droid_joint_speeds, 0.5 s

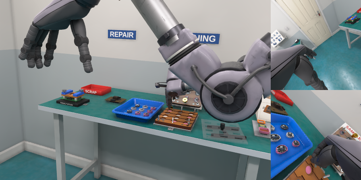R joints 24 11 48 -38 -60 80, 548 -503 48, -1 -16 -99, 36 -92 15, 0, tips 15 39 125, 21 53 125, 5 50 124, -11 40 64, -27 38 58. L joints 33 -2 107 -2 -103 -1, 580 257 347, 0 0 -100, -100 0 0, 96, tips 15 12 123, 26 -105 124, 5 -106 125, -16 -106 122, -40 -102 103. Torso joints 552. Base. Camera 254 633 421, 38 -89 -25, -91 -41 4

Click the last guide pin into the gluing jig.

[-0.02, -0.01, 0.00, -0.02, 0.01, 0.02, 1.00, 0.000, 0.006, -0.002, 0.000, -0.002, 0.000, 0.000, -0.004, -0.002, 0.000, 0.002, -0.006, 0.000, 0.002, -0.006, 0.00, 0.00, 0.00, 0.00, 0.00, 0.00, 0.00, 0.000, 0.000, 0.000, 0.000, 0.000, 0.000, 0.000, 0.000, 0.000, 0.000, 0.000, 0.000, 0.000, 0.000, 0.000, 0.000, 0.000, 0.000, 0.000]
